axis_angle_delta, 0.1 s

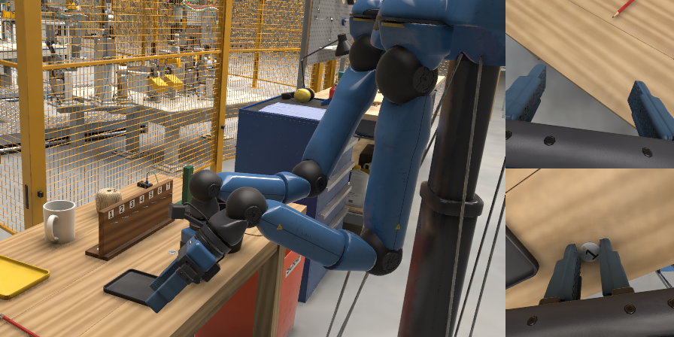R 460 96 12, 0 0 -100, -62 -78 0, 24. L 500 393 124, 65 28 -71, 15 -96 -24, 94. Base. Camera 322 1268 635, 3 -96 -29, -100 -5 8

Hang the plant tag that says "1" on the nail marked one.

right position: 0.2 0.1 0.3; rotation: -0.34 -0.91 -0.23 2.2; gripper: 1.9
left position: 0.1 0.0 -0.1
base: 0.0 0.0 0.0
